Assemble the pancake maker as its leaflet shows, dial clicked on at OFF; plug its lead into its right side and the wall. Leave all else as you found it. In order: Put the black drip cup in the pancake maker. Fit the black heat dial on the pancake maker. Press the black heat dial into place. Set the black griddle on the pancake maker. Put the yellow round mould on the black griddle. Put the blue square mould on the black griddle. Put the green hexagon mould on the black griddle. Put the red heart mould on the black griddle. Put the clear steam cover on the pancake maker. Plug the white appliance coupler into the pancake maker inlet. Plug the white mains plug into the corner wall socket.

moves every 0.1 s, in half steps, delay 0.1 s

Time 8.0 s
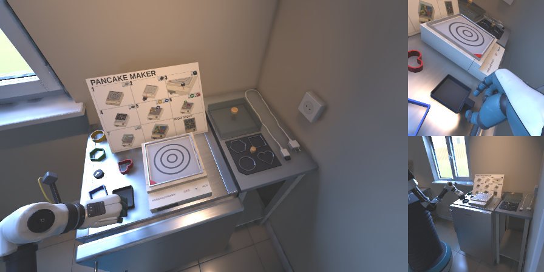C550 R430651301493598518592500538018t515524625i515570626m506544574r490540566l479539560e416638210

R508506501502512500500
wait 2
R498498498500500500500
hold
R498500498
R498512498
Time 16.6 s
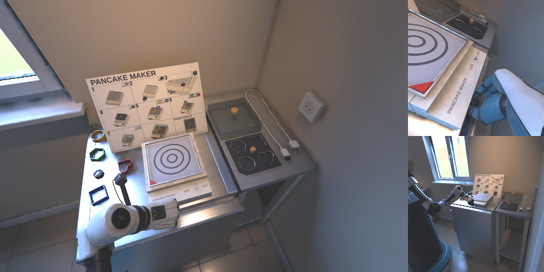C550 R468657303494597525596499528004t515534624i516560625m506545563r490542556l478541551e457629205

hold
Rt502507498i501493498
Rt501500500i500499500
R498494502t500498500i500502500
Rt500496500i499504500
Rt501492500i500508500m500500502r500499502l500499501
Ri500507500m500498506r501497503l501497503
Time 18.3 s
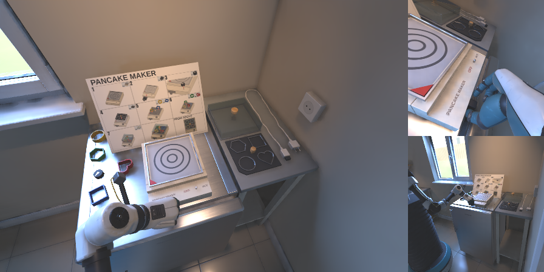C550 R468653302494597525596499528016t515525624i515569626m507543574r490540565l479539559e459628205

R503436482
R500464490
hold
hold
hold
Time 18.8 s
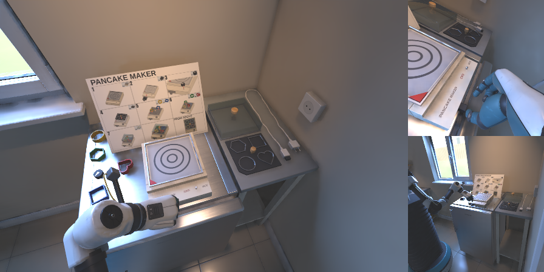C550 R469644300494597525596499528016t515525624i515569626m507543574r490540566l479539559e466624206

hold
Rt500496501i500505501m499500505
Rt500485502i500517502m499504522
Rt500473501i503527500m498527543
Rt500469498i507528498m497551544
Rt500478496i508520496m500549525
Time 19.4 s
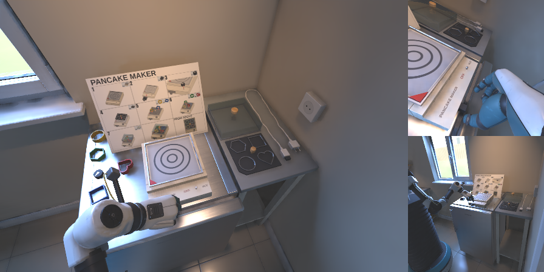C550 R469644300494597525596499528043t515510627i516586628m505549600r490540566l479539559e466624206

Rt500489497i505510498m503534506
Rm503518500
hold
hold
hold
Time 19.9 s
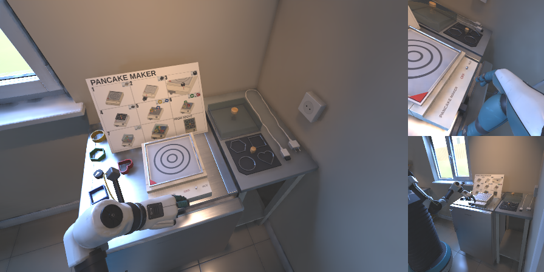C550 R469644300494597525596499528096t515488623i523606624m506605626r490540566l479539559e466624206

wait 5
R480492509498494500500t500516501i500486501m500489499
R460488519496486497500t500517501i500485501m500488499
R436484531494478497500t500515501i500487500m500489500
R420484539492474497500t500513500i501489500m500487500
R411482545492470497500t500513500i500487500m500488500
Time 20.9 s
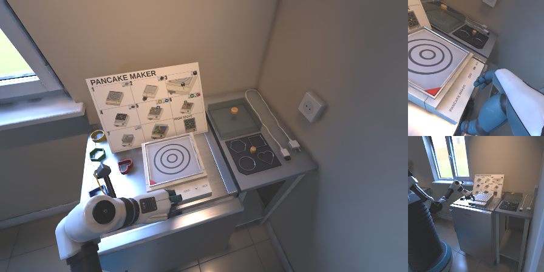C550 R462642303493597522593499536074t515504624i523591625m507595625r490540566l479539559e456628210

R406486548491468494500t500506500i500489500m500488500
R404492550491468494500t500504500i500495500m500495500
R404502548493468495500t500502500i500497500m500495500
R407510546493468495500t500501500i500499500m500499500
R407516546493470495500t500505500i500496500m500497500r500500499l500500499
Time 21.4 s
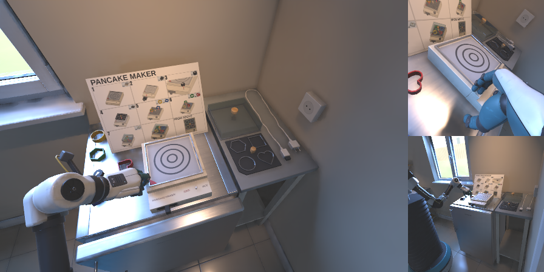C550 R436641317492599511578499563047t515516624i524577625m506579625r490540566l479539559e424631225

R408518547493470495500t500502500i500499500m500499500r500499500l501500500
R408522547495470495500t500507499i500496499m500496499r500500499l500500499
R408524547495470493500t500499500i500501500m500499500r500500501l500500501
R407524546495470493500i500502500
R413522542497472493500
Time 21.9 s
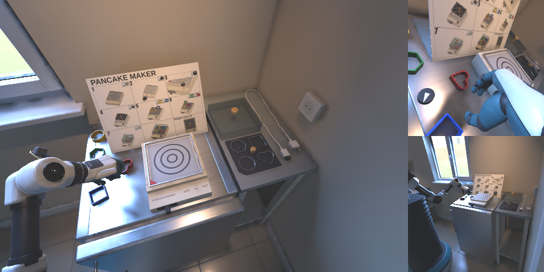C550 R415647328495600503560500580039t515521624i524574625m506576625r490540565l479539559e408627231

R424520537497476495500
R442516528499480496500
R458510521500486498500
R478504508500492498500
hold
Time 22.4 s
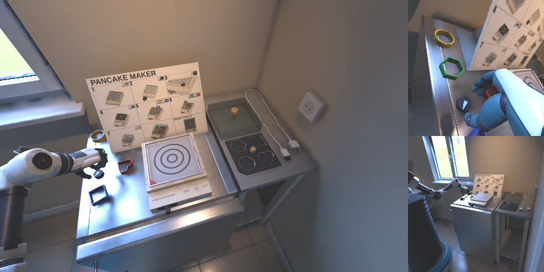C550 R398652337500600500543500590044t515518624i524576625m506577625r490540566l479539560e398620237

R498496498
hold
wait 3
R501496496
R501496494
hold
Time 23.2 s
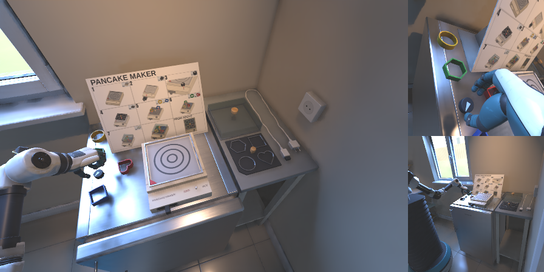C550 R397652337500600500542500591044t515518624i524576625m506577625r490540566l479539560e397620237

hold
hold
R500510500
R500524500
R500532500
R500528498
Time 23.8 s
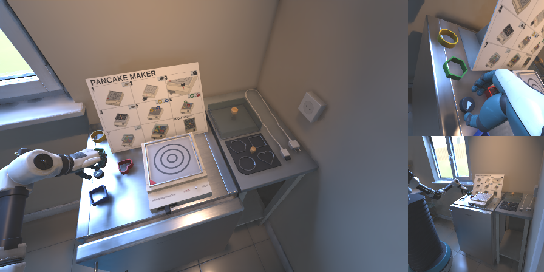C550 R397655337500600500542500591044t515518624i524576625m506577625r490540566l479539560e398620236

R500516498
R498504498
hold
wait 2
Rt500505500i500496500m500495500
hold
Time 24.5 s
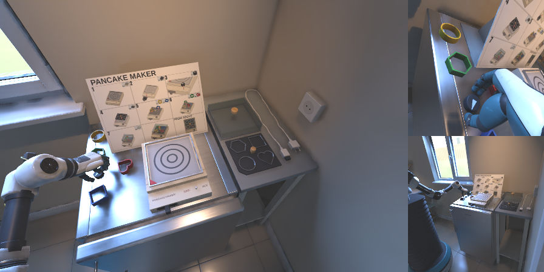C550 R397659337500600500542500591044t515518624i524576625m506577625r490540566l479539560e398621236

Rt500505500i500496500m500495500
Rt500504500i500496500m500495500
Rt500504500i500496500m500495500
Rt500504500i500496500m500495500
Rt500499500i500496500m500501500
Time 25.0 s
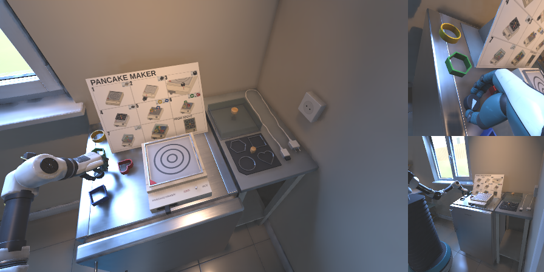C550 R397659337500600500542500591030t515524625i524569625m506569625r490540566l479539560e398621236

Rt500503499i500499500m500499499
Rt501510498i500498500m500496499r500500498l500500498
Rt501513497i499497499m500495498r500500497l501500497
Rt501511498r500500497
R498490498i499495499m500494499r500500497l501501497
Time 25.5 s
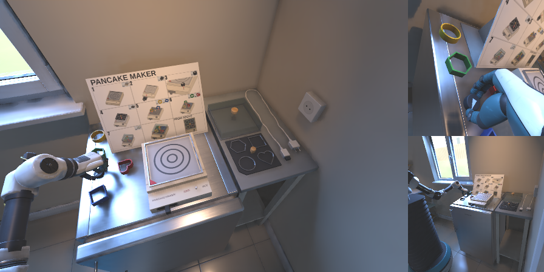C550 R397659337500600500542500591028t515526624i524569625m507568625r490540564l479539558e398621236

R500480498m500494499r500500497
R507462495500502500500t500510498r500500497l500500498
R520448491500506500500r500500497l500500498
R546438484496512499500
R571436478494518499500t500511498i500495499m499494498r500501497l500501498
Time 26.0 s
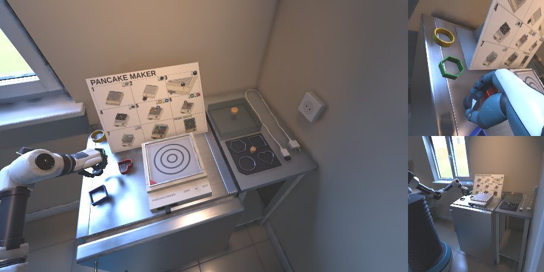C550 R402650336500600499546501589028t515526624i523569626m507568626r490540559l479540554e400620237

R592444476496524499500t501512497i500494498l500501498
R601454477500526500500t501513497m500493498
R607466478500528500500t501514496i499494498m500492497r499501499l500501499
R609472481502530500500l500501499
R611480481502530498500r500501499
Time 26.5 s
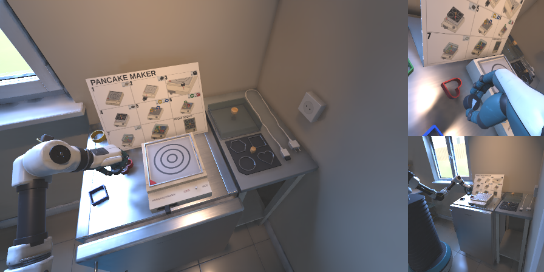C550 R425640331500600498563502578027t515526624i524568625m506568625r490541557l478541552e412621238

R611484479502530498500i499493499r500501499
R614488477500530498500
R614490477500528498500
R614492477500528498500
R612494477500530500500
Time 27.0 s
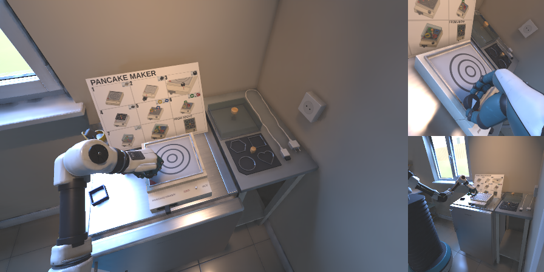C550 R455638327500600499581500559027t515526624i524568625m506568625r490542556l478542551e431621238

R612498475500530500500
R610500475500528500500
R604508476500528498500
R593514478500526498500
R566522483500518498500
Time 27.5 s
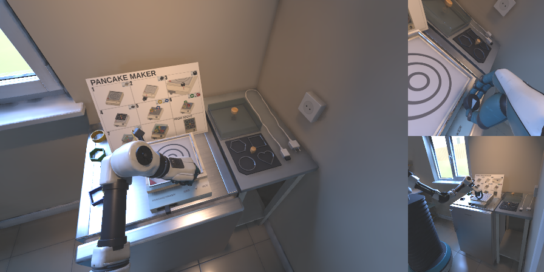C550 R485640321500600499594501534027t515526624i524568625m506568625r490542556l478542551e452615235

R541524489500510500500
R516516493
R505504497500502498500
hold
R496496497
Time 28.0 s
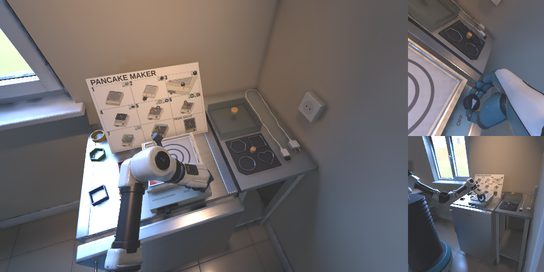C550 R491644319500600499596500529027t515526624i524568625m506568625r490542556l478542551e454614234

hold
hold
hold
R498500498500498500500
R498504498
R499506496500498500500
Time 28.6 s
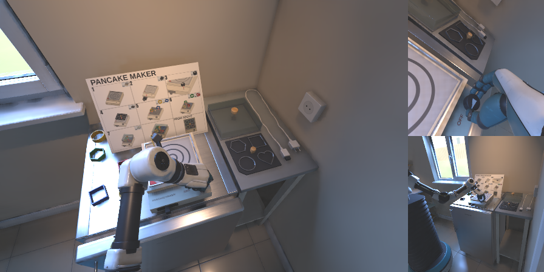C550 R491645319500600499595500530027t515526624i524568625m506568625r490542556l478542551e454615234

R499506496
R498504498
R498504498
R498504498
R498506498
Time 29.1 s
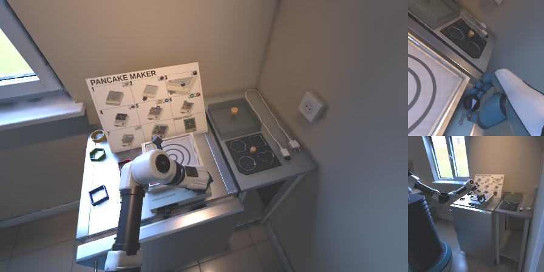C550 R491647319500600499595500531027t515526624i524568625m506568625r490542556l478542551e454615233

hold
hold
hold
R498494498t500507499i499496499m500496499
R498492498t500499500i500499500m500499500
R498488498t500498500i500502500m500502500
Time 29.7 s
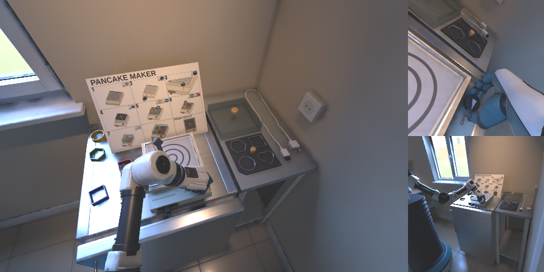C550 R491648319500600499595500531028t515525624i524568625m506568625r490542556l478542551e453615233

R498484498t500497500i500505500m500504500
R498476498t500496500i500506500m500506500r500499502l500499501
R501472496t500496500i500504500m500505500r500497503l501497503
R516476501r500499506l501498505
R529486507t500499500r500499504l500499503
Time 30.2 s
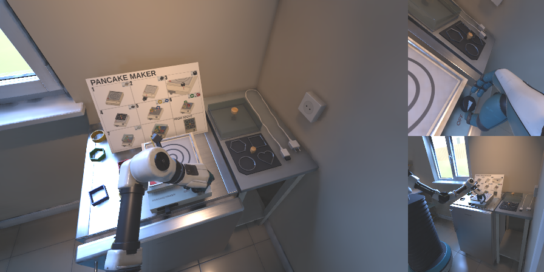C550 R491644319500600499595500531040t515520624i524574625m506574625r490540559l479539553e454615234

R533494510r500500503l500500502
R527500507r500500502l500500502
R516504503r500500502
R504508499r500500502l501500502
R498510498r500500502
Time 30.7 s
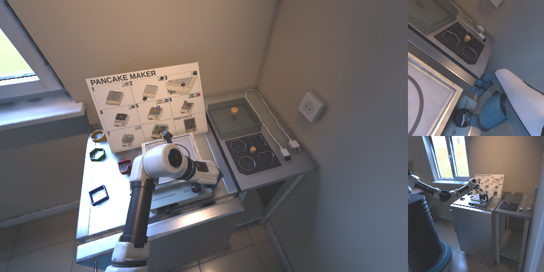C550 R498644322500600499595500531041t515519624i524574625m506575625r490540564l478539557e456611236

R496514497r500500502l500500502
R498516498
R498522498500498500500l500500501
R499524496
R499520496
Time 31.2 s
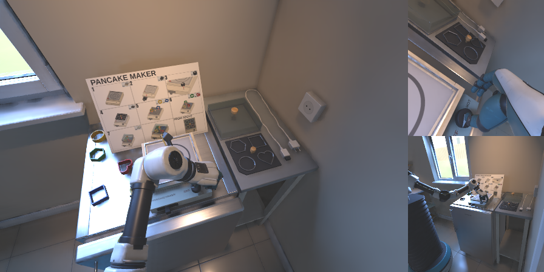C550 R498646322500600500595500531041t514519624i524574625m506575625r490540566l478539559e455611236

R499508496
R496494497
R496478497
R496464497
R497466495
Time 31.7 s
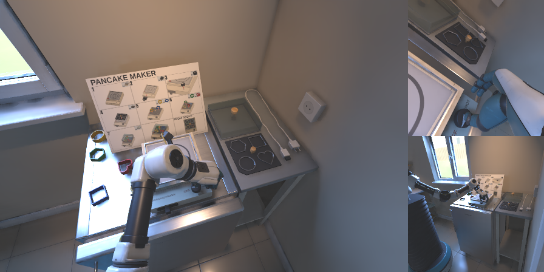C550 R498644322500600499595501531041t515519624i524574625m506575625r490540566l479539559e456611236

R497482495
hold
hold
hold
R511496496500494500500
R525494494500484500500
